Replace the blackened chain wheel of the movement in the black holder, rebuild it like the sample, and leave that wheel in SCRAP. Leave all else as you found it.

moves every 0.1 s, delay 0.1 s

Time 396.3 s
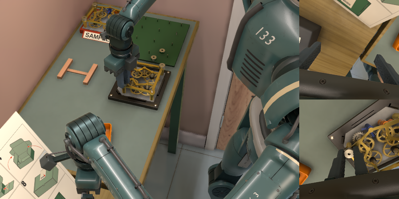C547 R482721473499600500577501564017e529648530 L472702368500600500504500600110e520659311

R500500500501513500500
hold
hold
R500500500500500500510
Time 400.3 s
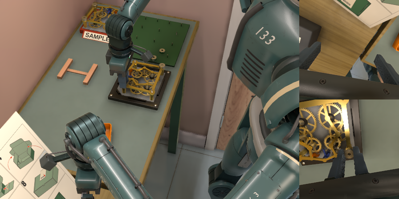C547 R482721473500600499469499405017e526639529 L472702368500600500504500600110e520659311

R500500501503560499500e500502500
R500500501502560499500
R500500501502561499500
R500499501502561499500
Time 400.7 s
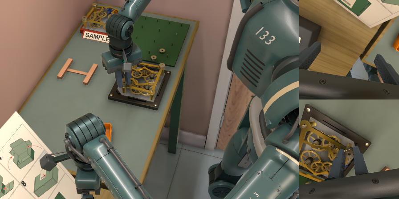C547 R482721473500600499403499475017e527641530 L472703368500600500504500600110e520659311

R500499501502560499500
R500499501502560499500e500503499
R500499501502561499500
R500499501502560499500
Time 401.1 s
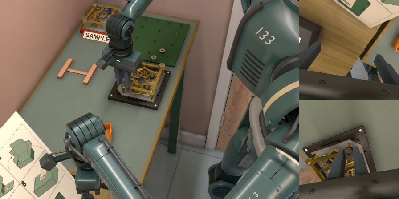C547 R481721473499600499414500551017e527642530 L472702368500600500504500600110e520659311

R501499501502560499500e501503500
R501499501502560500500
R501499501502560500500
R501499501502560500500
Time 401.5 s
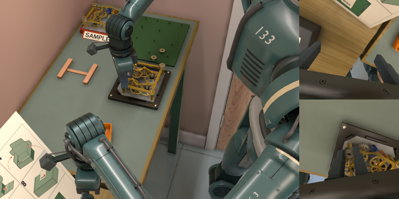C547 R481721473499600500496500600017e528645530 L472702368500600500504500600110e520659311

R501499500502561499500e501503500
R500499500502561499500
R500499500502560500500
R500499500502556500500
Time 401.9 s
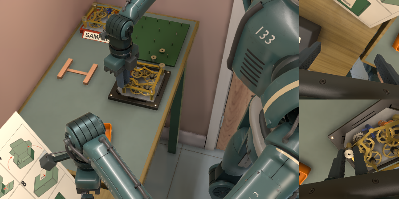C547 R482721474500600500576500565017e529647530 L472702368500600500504500600110e520659311

R500499500501536500500
hold
hold
hold
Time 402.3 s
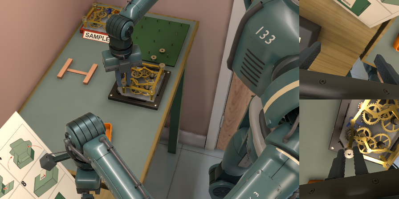C547 R482721474500600500596500528017e530649530 L472702368500600500504500600110e520659311

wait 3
R500498500
hold
hold
R500498500500500500510
hold
hold
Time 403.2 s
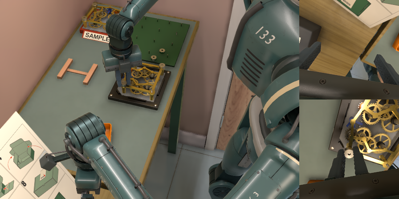C547 R481720474499600500596501528026e530648530 L472702368500600500504500600110e520659311

hold
R500501500500488500500e497496499
R500501500500465500500
R500500500499448500500
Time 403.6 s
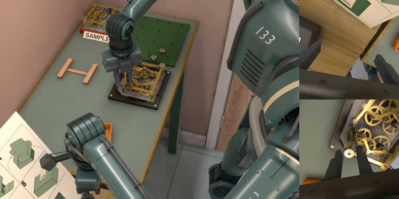C547 R481720474499600500587500550027e529647530 L472703368500600500504500600110e520659311

R501500500499443499500
R500500500499443500500e497493500
R500500500498442500500
R500500500498442500500
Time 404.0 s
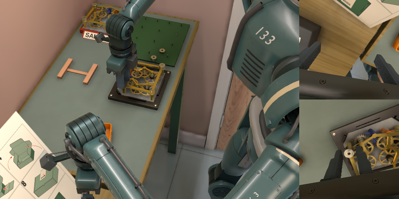C547 R482720474499600500520500598027e528645530 L472703368500600500504500600110e520659311

R500500500499442500500e497493499
R501500500499442500500
R500500500499443500500
R500501500499443500500
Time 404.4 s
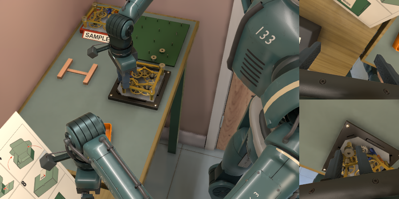C547 R482720474500600500439500579027e527643530 L472702368500600500504500600110e520659311

R500500500499442500500e497494499
R500500500499442500500
R500500500499442500500
R500500500498442500500
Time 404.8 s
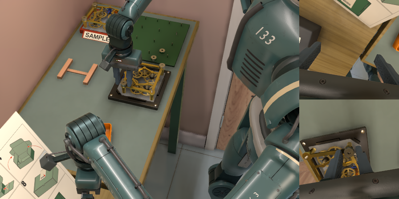C547 R482721474500600500400500506027e527641530 L472702368500600500504500600110e520659311

R500500500498442500500e497495498
R500500500499443500500
R500500500499443500500
R500500500499442500500e498496499
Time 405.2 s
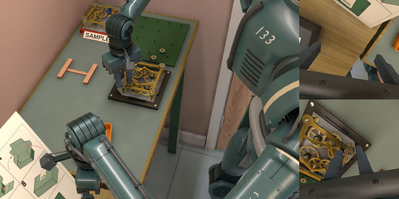C547 R482721474500600500430500429027e526639530 L472702368500600500504500600110e520659311

R500500500499442500500
R501500499498442500500
R500500500498442500500e498494499
R500500501499455500472
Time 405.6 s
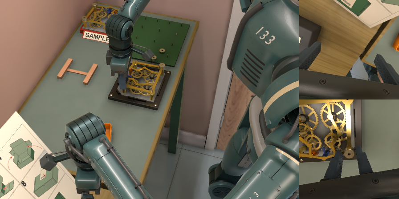C547 R482721474500600500509500400027e525637529 L472702368500600500504500600110e520659311

R500499500500478500500
hold
hold
hold
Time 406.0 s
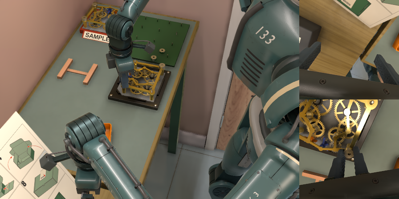C547 R482720474500600501528501404017e525637529 L472702368500600500504500600110e520659311

R500500500
R500500500500514500500
R500500500501537500500
R500500500501554500500
R500500500502559500500e501502501
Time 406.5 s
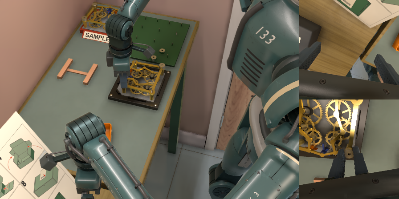C547 R482721473500600499481500402017e525638529 L472702368500600500504500600110e520659311

R500500501502560500500
R500500501502560499500
R500500501502560499500
R500500501503560499500e500503499
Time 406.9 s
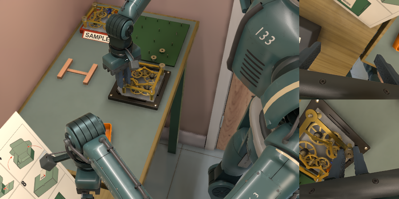C547 R482721473500600499412499452017e526640530 L472702368500600500504500600110e520659311

R500500501503561499500
R500500501502561499500
R501500501502560499500
R501500501502560499500e500501500
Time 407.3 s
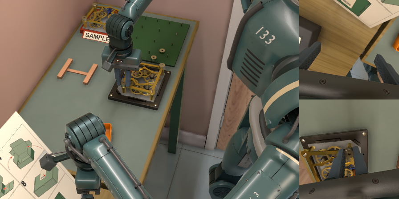C547 R481721473499600499408500539017e527642530 L472702368500600500504500600110e520659311

R501499501502560499500
R501499501502560499500
R501499501502560499500
R501499501502561500500
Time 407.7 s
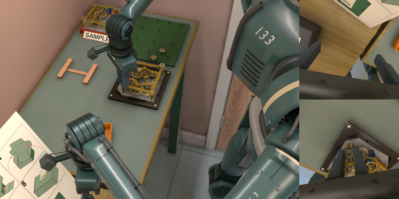C547 R481721473500600499462500592017e527643530 L472703368500600500504500600110e520659311

R501499501502561500500
R501499500502560500500e501503500
R501499500502560499500
R501499500502560499500
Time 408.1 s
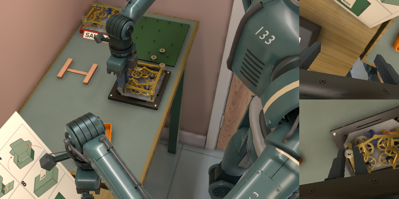C547 R481721474499600500558500582017e529646530 L472702368500600500504500600110e520659311

R501499500502560500500
R501499500502560500500e501503500
R500499500501547500500
R500499499500523500500
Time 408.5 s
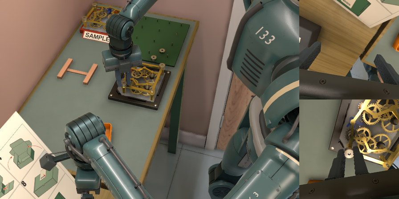C547 R482721474500600500599500513017e529648530 L472702368500600500504500600110e520659311

R500499499500506500500
hold
hold
R500499499500500500510
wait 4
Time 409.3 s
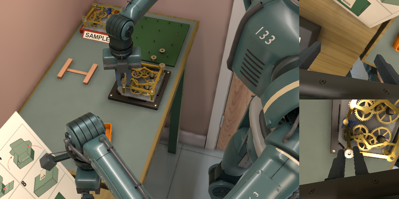C547 R482721474500600500600500508017e530648530 L472702368500600500504500600110e520659311

hold
hold
hold
R500501501500487500500
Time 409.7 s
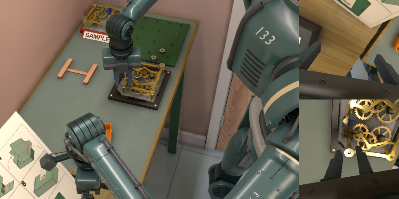C547 R482720473499600500600501508027e529648530 L472702368500600500504500600110e520659311

R500501501500465500500
R500500501499449500500
R500500500499443500500e497492500
R500500500499442500500
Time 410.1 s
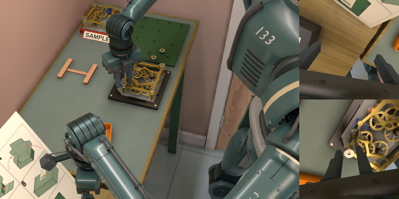C547 R482721474499600500574500567027e529647530 L472702368500600500504500600110e520659311

R500500499499442499500
R501500500499442499500
R501500500498443500500e498494500
R500500500498443500500
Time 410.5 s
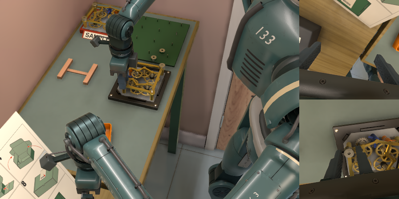C547 R482721473500600500498500600027e528645530 L472702368500600500504500600110e520659311

R500500500499442500500
R500500500499442500500e497494499
R500500500498442500500
R500500500498442500500
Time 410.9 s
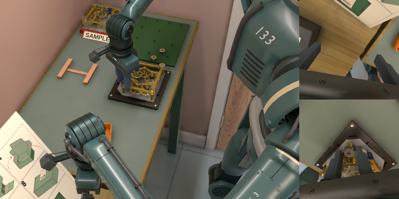C547 R482721473500600499423500563027e527642530 L472702368500600500504500600110e520659311

R500500501499443500500
R500500500499442500500e497493499
R500500500499442500500
R500500500499442500500
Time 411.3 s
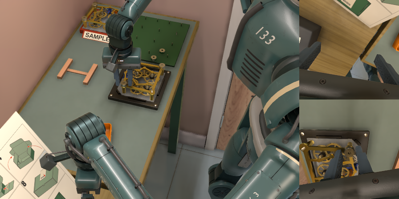C547 R482721474500600500401500483027e526640530 L472702368500600500504500600110e520659311

R501500500499442500500
R500500500498443500500e498495499
R500500500498443500500
R500500500498442500500
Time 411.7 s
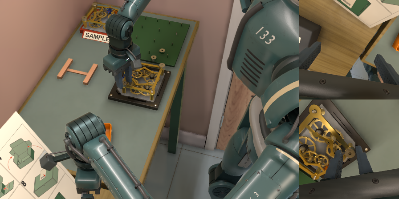C547 R482721474500600500448500415027e525639529 L472702368500600500504500600110e520659311

R501500499499442500500e498496499
R500500500499455500472
R500500500499478500500
hold
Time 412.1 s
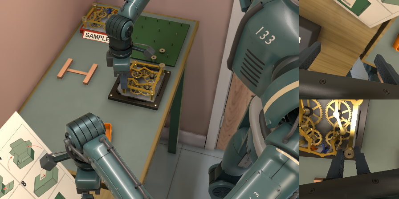C547 R482721473501600500507500400018e525638529 L472703368500600500504500600110e520659311

hold
R500500500500513500500
R500500500501535500500e500500500
R500500500502551500500
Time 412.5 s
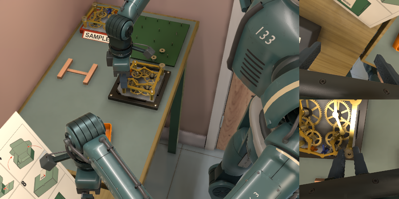C547 R482721473500600500484500401017e525638529 L472702368500600500504500600110e520659311

R500500501502556500500
R500500501502556500500
R500500501502556499500e500504499
R500500501502557499500
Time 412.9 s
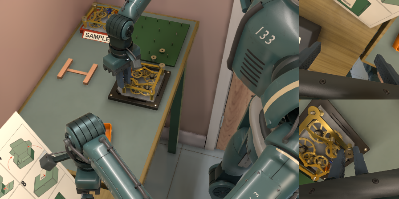C547 R482721473500600499417499445017e526640530 L472702368500600500504500600110e520659311

R500500501502557499500
R500500501502557499500e500501500
R501500501502557499500
R501500501502557499500
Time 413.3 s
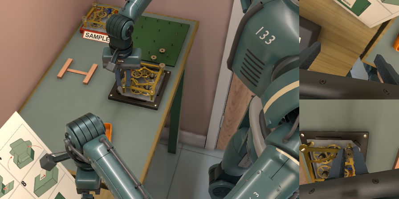C547 R481721473499600499403500526017e527641530 L472703368500600500504500600110e520659311

R501500501502557499500
R501500501502556499500
R501500501502556499500
R501500501502557499500e501503500
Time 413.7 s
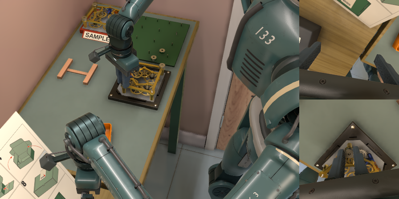C547 R481721473499600499454500589017e528644530 L472702368500600500504500600110e520659311

R502499501502557499500
R502499500502557499500
R501499500502557500500
R501499500501557500500e501503500
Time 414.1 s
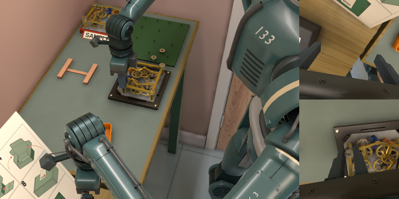C547 R481721474499600500537500593017e529646530 L472702368500600500504500600110e520659311

R501499500501557500500
R501499500501556499500
R501499499502556499500
R501499499501545499500
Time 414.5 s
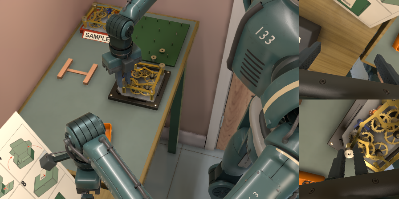C547 R482721474500600500593500536017e529648530 L472702368500600500504500600110e520659311

R500499499500523500500
R500499499500507500500
Re498496500
hold
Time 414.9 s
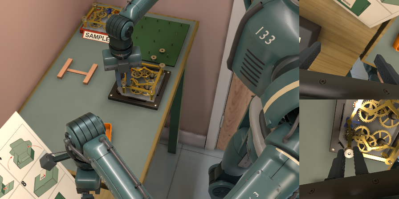C547 R482721474500600500598500518018e529648530 L472702368500600500504500600110e520659311

hold
hold
R500499500500501500510
hold
hold
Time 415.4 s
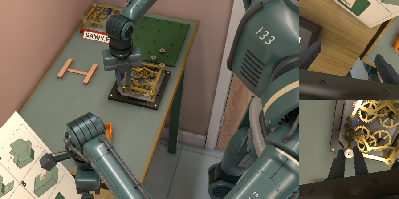C547 R482721474500600500598500517023e529648530 L472702368500600500504500600110e520659311

R500500500
R500497500
R500491500
R503486506500490500500
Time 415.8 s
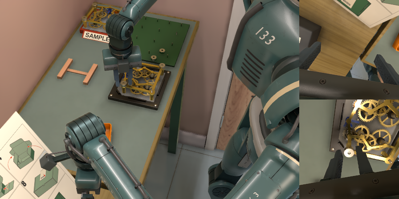C547 R482720473500600500599500517028e529647530 L472702368500600500504500600110e520659311

R508485515499471500500
R514489526499457500500
R520493536499452500500
R524498543499452500500
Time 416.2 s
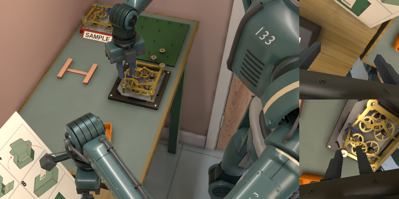C547 R486714482499600500581500558028e538643538 L472702368500600500504500600110e520659311

R525502545499452500500e540483524
R525506544499452499500
R524508543498451499500
R523513542498451500500
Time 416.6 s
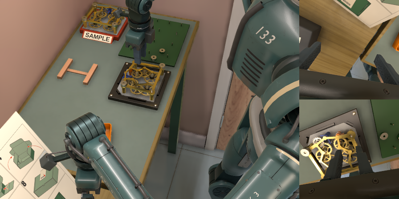C547 R496715499499600500532500595028e552638545 L472702368500600500504500600110e520659311

R521518539499452501500
R516521530499452501500
R510521518499452500500
R505516508500462500500
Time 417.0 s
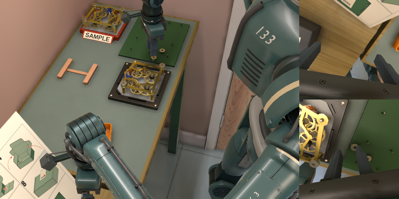C547 R506723516500600499453501588028e565635549 L472702368500600500504500600110e520659311

R501508503500481500500
hold
hold
hold
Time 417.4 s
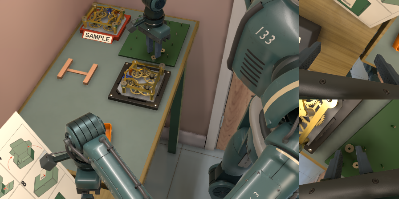C547 R506727517500600499432501574028e565635549 L472702368500600500504500600110e520659311

R500505500
R500510500
R500511500
R500509500
R500506500
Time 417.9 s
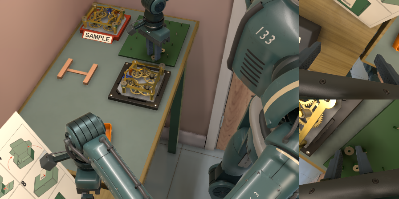C547 R506730517500600499432501574028e564637549 L472702368500600500504500600110e520659311

R500503500500500500472
hold
hold
hold
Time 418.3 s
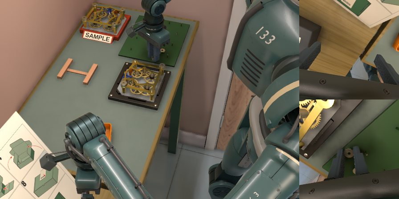C547 R506731517500600499432501574018e563637549 L472702368500600500504500600110e520659311

R500499500
R500494500
R500489500500496500500
R500486500500478500500
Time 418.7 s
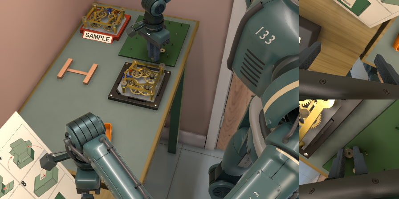C547 R506730517500600499432501573017e564636549 L472702368500600500504500600110e520659311

R499484499499458501500
R497481497499448501500
R494478494499446500500
R491478491499446500500e494495500
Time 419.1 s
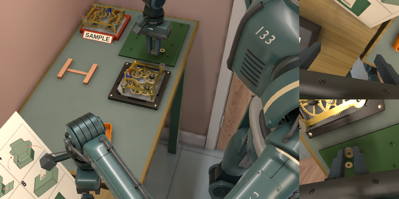C547 R506723517500600499405500531017e566635549 L472702368500600500504500600110e520659311

R489481488499445500500e489497498
R486484486499445501500e486499497
R485487485499446500500
R484490484499446500500
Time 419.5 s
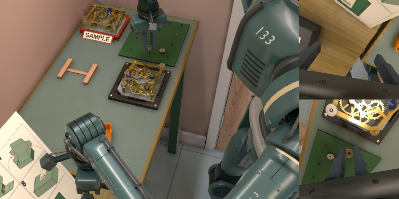C547 R500714511500600500417500444017e560634548 L472702368500600500504500600110e520659311

R483493483498446500500
R483496483498446501500
R484498484499446501500e480500493
R488501488499446501500
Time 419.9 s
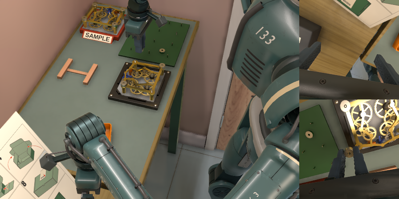C547 R493711504500600500483500401017e551635545 L472702368500600500504500600110e520659311

R492503492499450500500
R497504496499468500500
hold
R500500500
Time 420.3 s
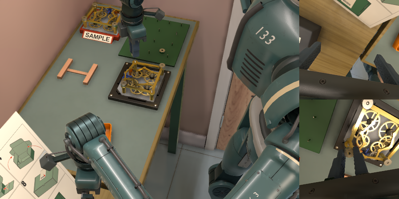C547 R490712501500600500539500408017e548636544 L472702368500600500504500600110e520659311

R500500500500500500500
hold
R500501500
R501508501
R502516502
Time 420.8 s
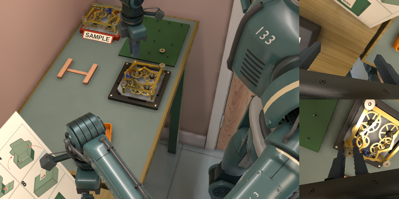C547 R490714501500600500540500409017e548636544 L472702368500600500504500600110e520659311

R502516502
R501512501
R500508500
R500507500500504500500
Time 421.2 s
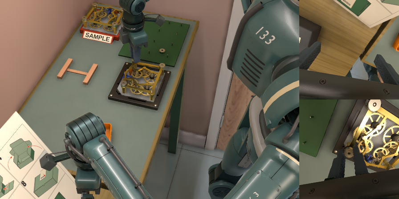C547 R490719501500600500541500409017e547638544 L472702368500600500504500600110e520659311

R500505500500525500500
R501502500501547500500
R501502500501558499500e500501500
R501502500502561499500
